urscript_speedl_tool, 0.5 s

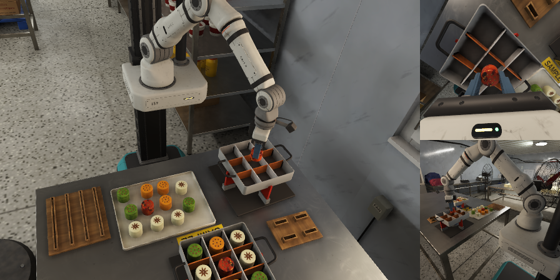R 231 764 813, 1 100 0, -35 0 -94, 39. Base. Camera 933, 5 67 74, 100 -8 0

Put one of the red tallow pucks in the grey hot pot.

speedl(in_tool([0.003, -0.002, 0.070, 0.00, 0.00, 0.00]), a=5)
rq_move(253)
set_base([0.000, 0.000, 0.000])
